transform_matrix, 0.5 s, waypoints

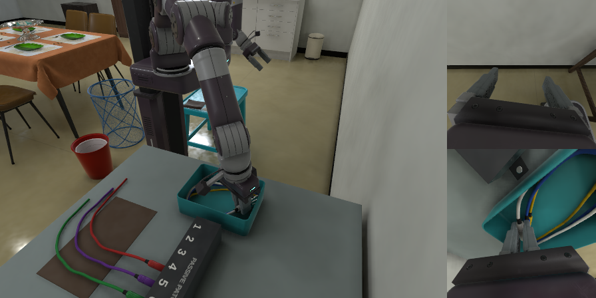R 422 -476 43, 11 13 -99, -88 48 -3, 12. L 208 463 101, 79 -4 -61, -14 -98 -11, 94. Base. Camera 552 -912 559, -31 74 -59, 92 39 0
right matrix: -0.464 -0.879 0.108 0.422 -0.869 0.476 0.134 -0.476 -0.169 -0.032 -0.985 0.043; gripper: 0.012
left matrix: 0.599 -0.139 0.788 0.208 -0.171 -0.984 -0.044 0.463 0.782 -0.108 -0.614 0.101; gripper: 0.094
base: 0.000 0.000 0.000

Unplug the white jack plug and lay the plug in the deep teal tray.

right matrix: -0.464 -0.879 0.110 0.422 -0.870 0.475 0.133 -0.476 -0.170 -0.034 -0.985 0.043; gripper: 0.026
left matrix: 0.599 -0.140 0.788 0.208 -0.171 -0.984 -0.044 0.463 0.782 -0.109 -0.614 0.100
